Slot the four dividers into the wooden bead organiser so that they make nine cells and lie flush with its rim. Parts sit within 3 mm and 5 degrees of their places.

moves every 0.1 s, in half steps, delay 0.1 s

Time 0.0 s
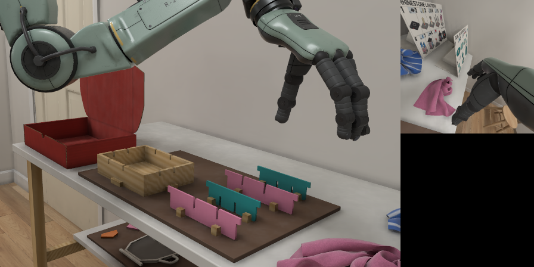C515 R545532408509600499561494421115t519487648i527625649m505626650r484626645e440515426

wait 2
Ri501500500m501500500r500488501
Ri502500500m502500500r500451492
Ri503500500m502500500r502430465
Rm502500500r503440438
Rr504472445
hold
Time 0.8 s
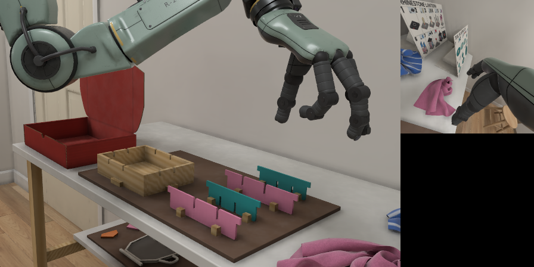C515 R545532408509600499561494421115t519487647i530625649m507626650r485554611e440515426

Rr500500491
Ri500499500
R497500503500498500500t500504501i500494501m500496500
R493500505497492499500t500507501i500491501m500493500
R482500515495478498500t500510501i500489500m500490500
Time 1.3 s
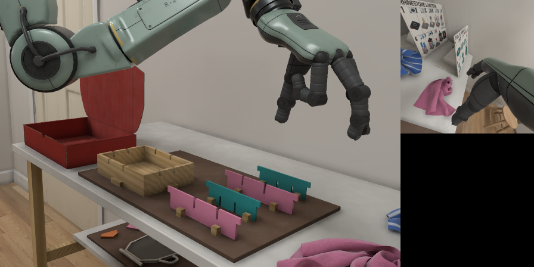C515 R545532408509600499562493422114t520489648i530621650m508624650r487548580e439515426

R463500528493460498500t500510500i500489500m500489500
R448502540490446497500t500510500i500490500m500489500
R439506545488436496500t500510500i500490500m500489500
R436520548486430496500t500511500i500489500m500489500
R438540547485430499500t500511500i500489500m500489500
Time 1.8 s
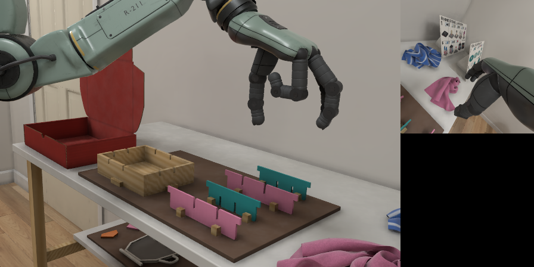C515 R533533418513599494590485459081t520505649i530603650m508606650r487548580e416520425

R442558546485434499500t500511500i500489500m500489500
R446570545485438501500t500510500i500489500m500489500
R447576542485440501500t500510500i500489500m500489500
R448578540487442500500t500509500i500489500m500489500
R448578540488444502500t500509500i500489500m500489500
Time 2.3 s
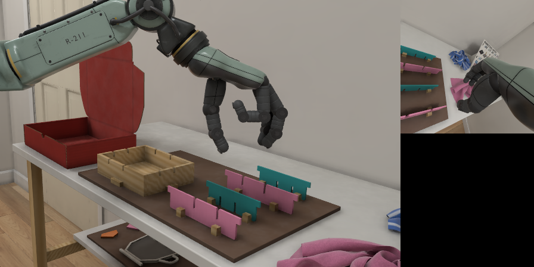C515 R518550430518598488597484521047t520521649i530586650m508589650r487548580e394519424

R448578540486444503500t500510500i500494500m500489500
R452574538484446503500t500510500i500494500m500495500
R457564534486452503500t500510500m500495500
R467548527491464503500t500503499i500496499m500497499r500500499
R480526516494478502500t501511497i499492498m500491498r500500497
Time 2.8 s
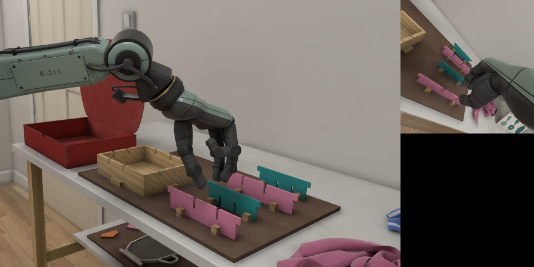C515 R505569440523596484576493565021t520536649i530575650m508577650r487548580e386518423

R492512507499490503500t500501500i501500500m500498500r500501500
Rt500503500i500499500m500499500r500501500
Rt500509498i500497499m500497499r500501498
R499500498500500500500t499499501i500502501m500502501r500499501
Rm500502501r500499501
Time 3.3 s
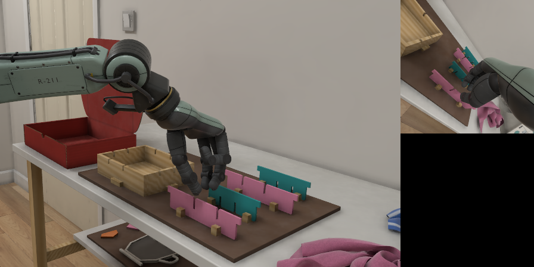C515 R504572442523596484571495570007t520544647i530570649m508571649r487549578e386518424

hold
Ri500501500
hold
hold
R501504502
R499512503
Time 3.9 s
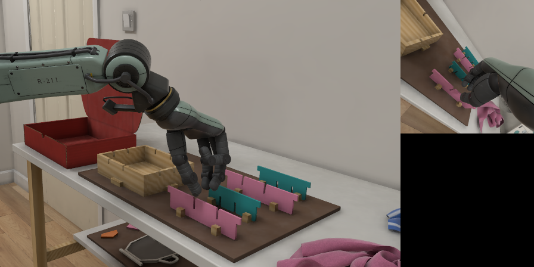C515 R504572442523596484571495570016t519538649i530574650m508574650r487548579e386518423

R498522501
R500530500
R500530500
R500526500t500502500i500499500
R500520500t500505500i500496500m500496500
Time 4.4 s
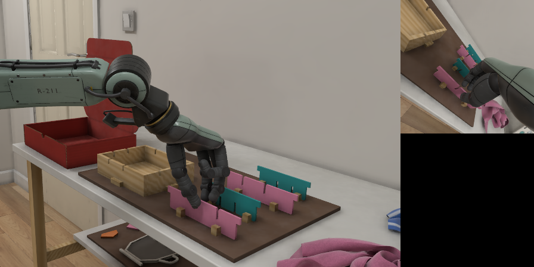C515 R503579442523596484571495570016t519539649i530574650m508574650r487548579e386518423

R500512500t500506500i500495500m500495500
R500506500t500506500i500494500m500495500
Rt500506500i500494500m500495500
Rt500506500i500494500m500495500
Rt500503500m500495500
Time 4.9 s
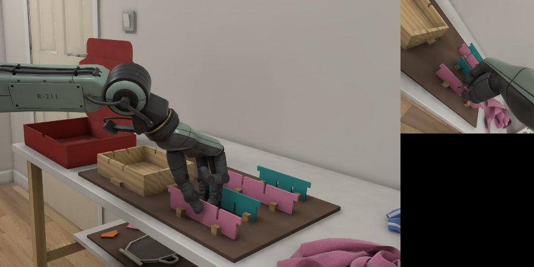C515 R503581442523596484571495570002t519546650i531566651m508567650r487548579e387518423

Rt501505498i499497499m500498499
Rt502513495i499494497m500496497r500501498
R500496500t502520492i498491496m499493495r500500496
R500488500t502521492i498490496m499492496
R500470500r500500497
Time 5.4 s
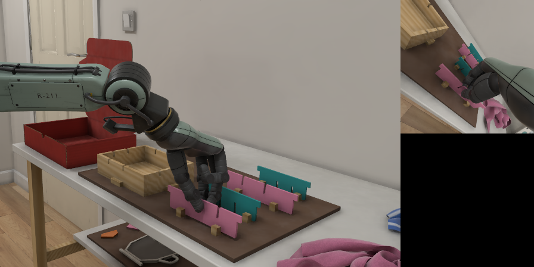C515 R504580442523596484571495570000t519548649i531566650m508566650r487548576e386518423

R498450501t502519493r500500497
R498438505500496500500m500491496r500500497
R493440511500490500500r500500497
R483456529500478500500r500501497
R469478551501460502500
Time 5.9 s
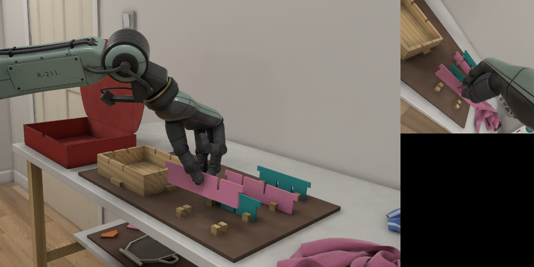C515 R502566445525596486564494576000t519548649i531565650m509566650r487549572e386518423

R460492567501444502500r500501497
R454498580500434500500
R450502586500430500500
R450500588501428502500r500502498
R452500587501428504500
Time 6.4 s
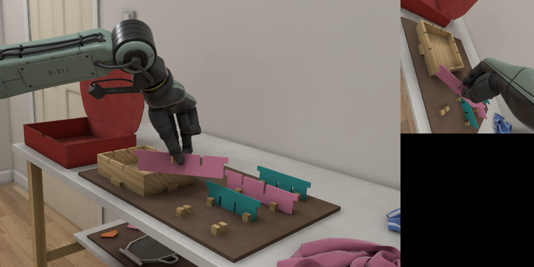C515 R489564467529596501509496599000t519548649i531565650m509566650r487550568e391519421

R452502587503430503500
R452504587503430503500
R452506587501428502500
R455510584501434502500
R460514573503442503500
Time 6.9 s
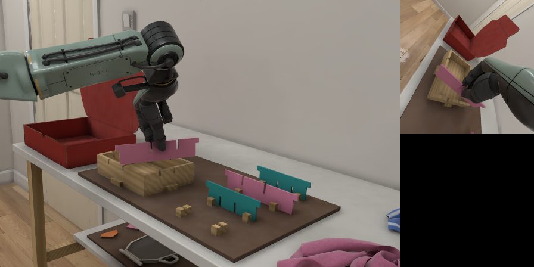C515 R476566492522596518447497585000t519548649i531565650m509566650r487552567e406520423

R472514552503456503500
R485508529501476502500
R494504513501490502500
hold
hold
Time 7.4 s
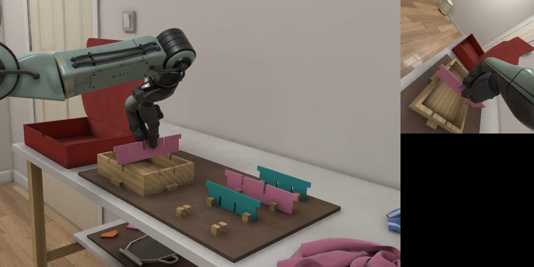C515 R472568500516596523430495571000t519548649i531565650m509566650r487552567e413520427

hold
hold
R500500500503500501500
R499502498503502503500
R497504499504504505500
R500504500504504505500
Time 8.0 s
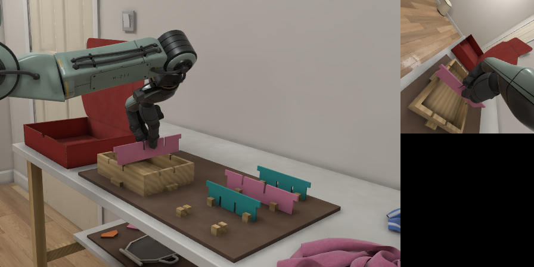C515 R472568500515596524431493572000t519548649i531565650m509566650r487552567e413520427

R500504500
R500506500
R500508500
R500508500
R500508500
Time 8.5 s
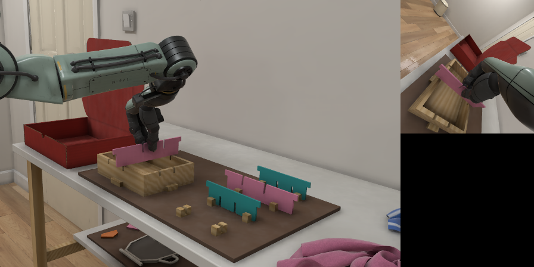C515 R472570500514596525432490572000t519548649i531565650m509566650r487552567e413520427

R500510500t503519493
R500510500
R500508500
R500508500
hold
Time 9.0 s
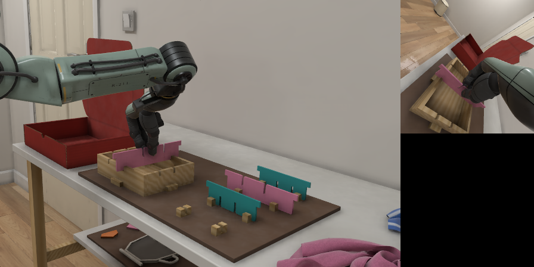C515 R472572500513596525432490572000t519548649i531565650m509566650r487552567e413520427

hold
R500500500t502514495i498493497m499494497
Rt501504499i500498499m500498499
Rt500499500i500501500m500501500
hold
R500500500t500499500i500501500m500501500
R500498500i500501500m500501500
R500492500t500497500i500503500m500503500
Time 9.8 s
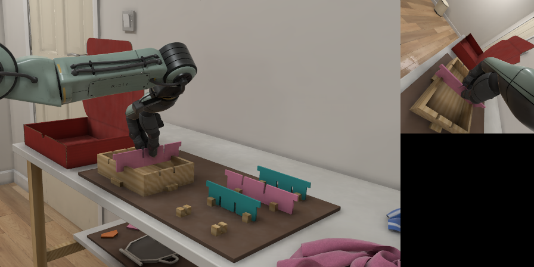C515 R472573500514596525432490572003t519546649i531567650m509568650r487552567e412520427

R500484500t500494500i500505500m500505500r500498504
R500468500r500497507
R500456500498502501500t500497500m499502500r500498509
R501458502493506505500r500499507
R501470504486512509500r500500505
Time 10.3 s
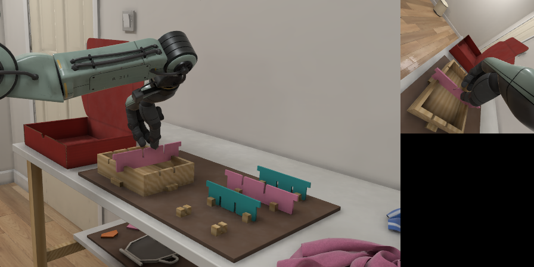C515 R472565500514596524433491573013t519540649i531572650m508573650r487549575e413520427

R502486506474522516500t500498500i500502500m500502500
R503496508463532522500r500500502
R506498511457542524500
R505500509454550520500
R503500508453554517500
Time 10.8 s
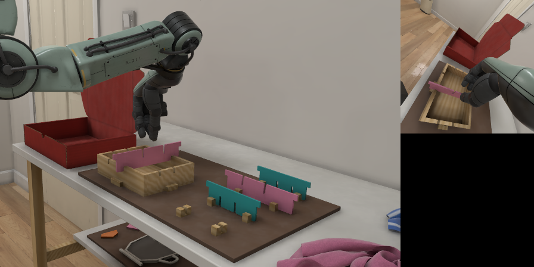C515 R472562500498600491458507590017t519538649i531574650m508574650r487549579e421519433

R503502508456558513500
R505502507458562506500
R504502505458564502500
R503500503461566499500
R503500503466566493500
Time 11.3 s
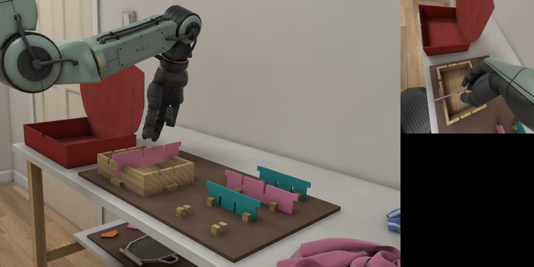C515 R472562500473588460510544589017t519538649i531574650m508574650r487549579e426517440

R503500501469568485500
R502500499474570481500
R501500497479570478500
R501500497482568474500
R499500496489568470500
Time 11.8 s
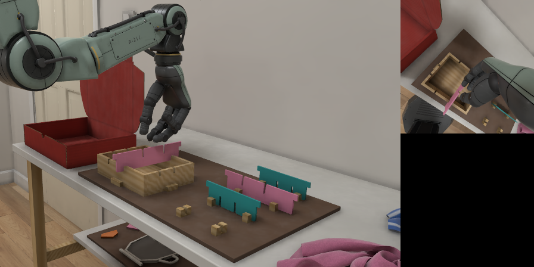C515 R472562500458582462567556549017t519538649i531574650m508574650r487549579e423518441

R497498497494568466500
R496498495498566465500
R496498495504562464500
R494498496508558463500
R492498494512556462500
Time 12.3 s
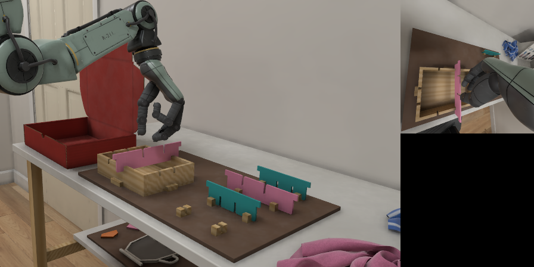C515 R472562500470594485595530494017t519538649i531574650m508574650r487549579e415519435

R492500494518552462500
R492500494521548463500
R492500494523546464500
R492502496525544463500
R492506496530540464500
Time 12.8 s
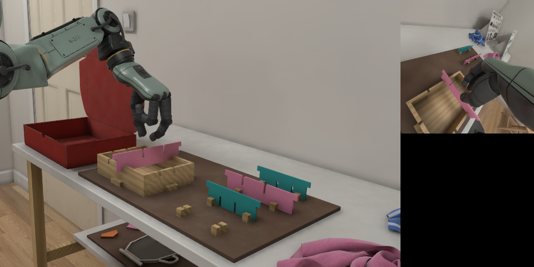C515 R471562500504599510588501452017t519538649i531574650m508574650r487549579e408520425

R492508496530536466500
R494510496529530468500
R495512498525524474500
R497510497518516485500
R499506498510508492500
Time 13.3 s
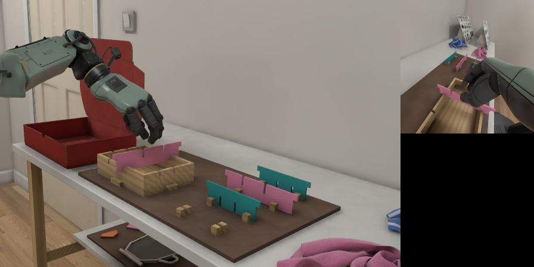C515 R471564499538588528569493428017t519538649i531574650m508574650r487549579e407520419

R500502500
hold
hold
hold
hold
R498508501
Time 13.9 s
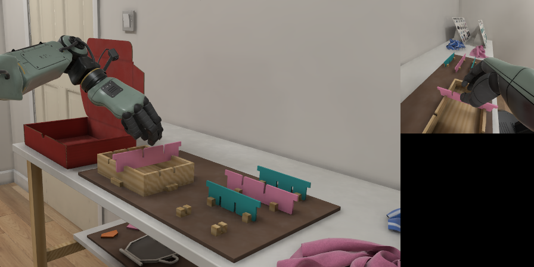C515 R471564500541586530567494426017t519538649i531574650m508574650r487549579e407520419

R497516499
R497524499
R498530501
R498530501
R500526500t500503500i500497500m500498500
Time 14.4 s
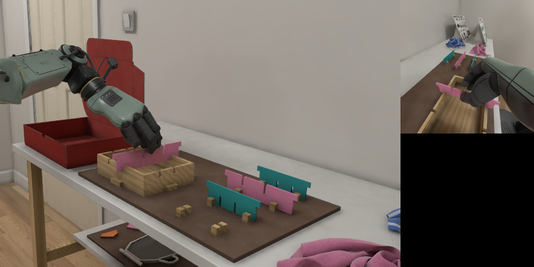C515 R471571500541586530567494426017t519538649i531574650m508574650r487549579e407520419

R500518500t500506500i500494500m500495500
R500508500t500506500i500494500m500495500
Rt500506500i500493500m500494500
R500500500t500506500i500493500m500494500
Rt500505500m500494500
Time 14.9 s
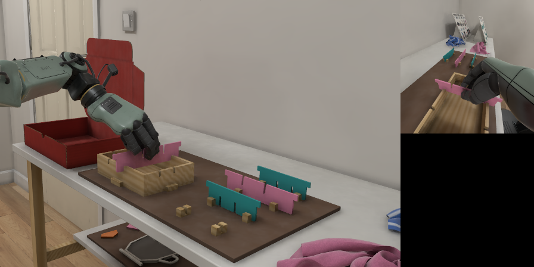C515 R471573500541586530567494426002t519545649i532566651m508567650r487549579e407520419

Rt500502499i499497499m500499499
Rt501509497i498495498m500497498r500500499
Rt502517493i498492496m499494496r500500496
R500494500t503521492i497489496m499492496
R500486500r500500496
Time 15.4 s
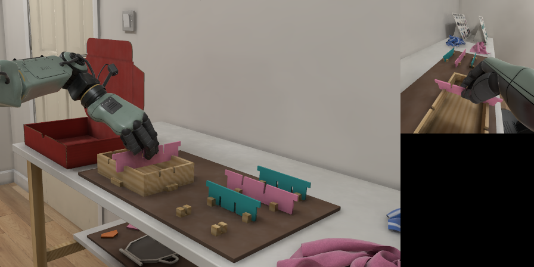C515 R471573500540586530567494426000t519547649i531565650m508565649r487549576e407520419

R503474501t502519493i497489496r500500497
R506464506500494500500r500500497
R519470523500480500500r500500497
R531482540500464500500r500501497
R541492549500450500500
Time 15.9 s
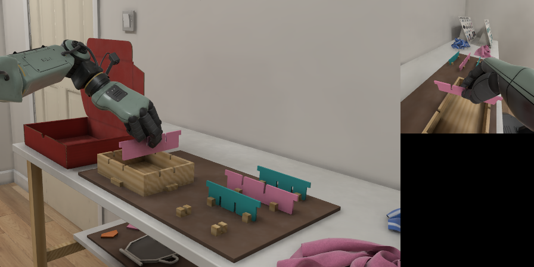C515 R474566505535587535577494437000t519547649i530564651m508565649r487549571e406520418

R543498550500440500500r500501497
R537500544502440499500
R527498535504444499500
R519498523502448499500r499501498
R514500514501454497500
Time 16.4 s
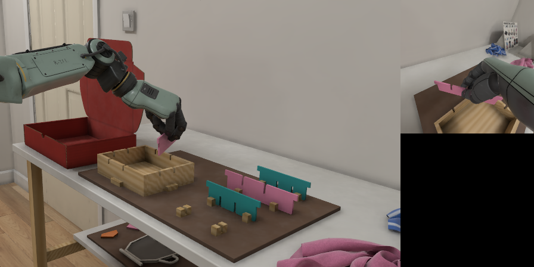C515 R482566516511587548599495485000t519547649i530564651m508565649r487550568e402520415

R508500510503458497500
R504498505502460499500
R503498501502464499500
R499500498502466499500
R496500495502464499500
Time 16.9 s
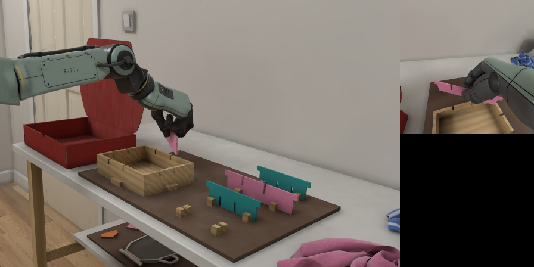C515 R483566517494587549597494522000t519547649i530564651m508565649r486551567e400520415

R495500491500464500500
R492500488500464500500
R486500484500462500500
R482500479500458500500
R478504474501456502500
